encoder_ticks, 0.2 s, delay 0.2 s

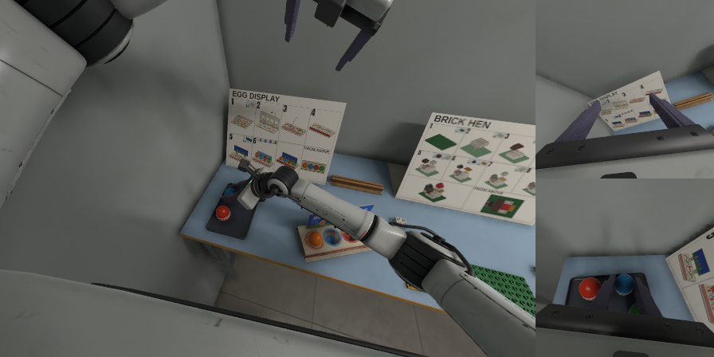R joints 48 4 -72 79 -128 46 -8, 477 207 50, 23 70 -67, 95 -31 0, 42. L joints 112 3 -80 75 -117 99 48, 602 -5 450, 71 12 -70, -18 -92 -34, 112. Torso joints 396. Base. Head 10 50. Camera 146 14 561, 63 11 -77, 18 -98 0
2599,2094,1233,2948,593,2575,1962,42,3324,2083,1143,2903,714,3172,2592,112,396,0,0,2048,2165,2618

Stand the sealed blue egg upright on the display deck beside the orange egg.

2630,2174,1264,3098,618,2657,2007,39,3324,2082,1143,2902,714,3172,2592,112,396,0,0,2048,2166,2617
